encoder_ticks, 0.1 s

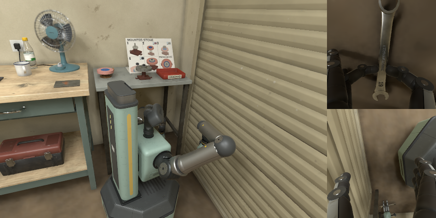R joints -29 143 56 131 -65 40 8, 383 -176 426, -1 0 -100, -99 16 1, 126, tips 0 -75 145, 23 74 147, 0 74 147, -23 74 147. L joints 79 60 -119 67 -53 9 12, 490 551 18, -1 0 -100, -2 100 0, 12, tips 0 17 130, 23 -89 140, 0 -13 131, -23 -79 144. Torso joints 30. Base. Camera -388 -849 1326, 47 75 -46, 86 -51 6
1716,3669,2691,3539,1308,2505,2136,126,0,-75,145,23,74,147,0,74,147,-23,74,147,2950,2735,699,2810,1445,2147,2184,12,0,17,130,23,-89,140,0,-13,131,-23,-79,144,30,0,0,2048

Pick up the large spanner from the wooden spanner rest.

1716,3669,2691,3540,1308,2505,2136,126,0,-75,145,23,74,147,0,74,147,-23,74,147,2957,2739,701,2816,1437,2145,2184,0,0,6,122,23,-89,140,0,4,121,-23,-78,144,30,0,0,2048
